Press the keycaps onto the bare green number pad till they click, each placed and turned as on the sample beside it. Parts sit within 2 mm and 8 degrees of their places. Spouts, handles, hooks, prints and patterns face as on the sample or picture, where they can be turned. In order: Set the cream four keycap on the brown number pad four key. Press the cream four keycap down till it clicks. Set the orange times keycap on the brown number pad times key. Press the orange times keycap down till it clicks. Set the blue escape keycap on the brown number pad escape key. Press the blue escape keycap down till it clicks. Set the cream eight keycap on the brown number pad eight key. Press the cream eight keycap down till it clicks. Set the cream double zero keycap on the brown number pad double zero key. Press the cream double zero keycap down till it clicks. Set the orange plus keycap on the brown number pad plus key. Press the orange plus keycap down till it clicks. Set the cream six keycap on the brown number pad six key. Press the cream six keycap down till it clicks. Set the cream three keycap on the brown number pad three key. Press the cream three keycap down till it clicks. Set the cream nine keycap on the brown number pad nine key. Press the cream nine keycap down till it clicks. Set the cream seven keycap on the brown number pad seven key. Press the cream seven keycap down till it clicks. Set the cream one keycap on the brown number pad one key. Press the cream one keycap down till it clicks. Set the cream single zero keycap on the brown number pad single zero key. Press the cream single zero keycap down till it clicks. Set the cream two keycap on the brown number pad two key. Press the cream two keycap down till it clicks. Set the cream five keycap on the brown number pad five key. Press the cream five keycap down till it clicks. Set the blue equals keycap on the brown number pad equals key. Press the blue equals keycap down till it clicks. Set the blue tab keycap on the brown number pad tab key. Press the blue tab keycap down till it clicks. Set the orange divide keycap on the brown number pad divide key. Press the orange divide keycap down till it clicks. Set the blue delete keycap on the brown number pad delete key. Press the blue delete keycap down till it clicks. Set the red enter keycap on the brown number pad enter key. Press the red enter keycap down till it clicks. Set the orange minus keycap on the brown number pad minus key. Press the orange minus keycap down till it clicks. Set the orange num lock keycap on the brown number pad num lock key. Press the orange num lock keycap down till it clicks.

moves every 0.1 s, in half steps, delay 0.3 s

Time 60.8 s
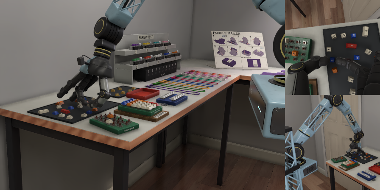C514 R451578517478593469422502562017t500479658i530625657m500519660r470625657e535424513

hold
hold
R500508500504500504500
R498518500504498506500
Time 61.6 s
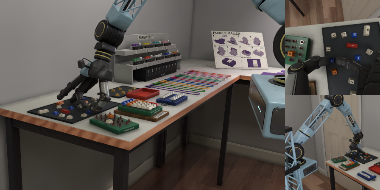C514 R451580517476593471421499562017t500479658i530625657m500519660r470625657e535425514

R489502509
R487502511
R485500511
R485500511
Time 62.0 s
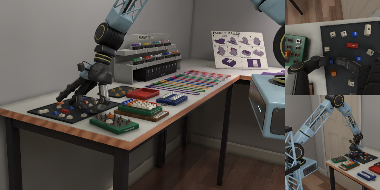C514 R450582518476593472421498562017t500479658i530625657m500519660r470625656e534426514

R487502509r500499501
R491500509
R498494502498504500500
R502490498498508500500
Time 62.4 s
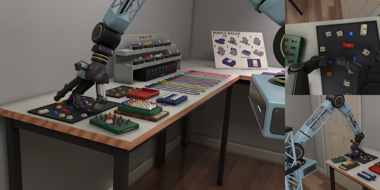C514 R447582520476593472421498562017t500479658i530625657m500519660r470625656e532427514

R504488498
R502490500
R500496500
hold
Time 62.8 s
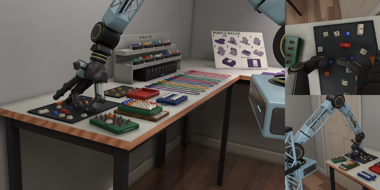C514 R447580520475593472423498564017t500479658i530625657m500519660r470624657e533426514

hold
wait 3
R502504500
R502514498500498500500
R502520498
